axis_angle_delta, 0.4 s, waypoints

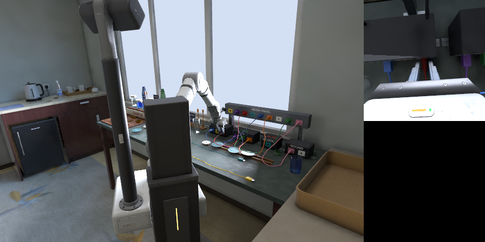R 597 -485 42, 21 -33 -92, -85 -53 0, 21. Base. Camera -815 88 615, 93 -19 -30, -22 -97 -6

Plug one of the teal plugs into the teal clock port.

position: -0.8 0.5 2.3; rotation: 0.69 0.72 -0.01 0.9
base: -0.1 0.0 0.0
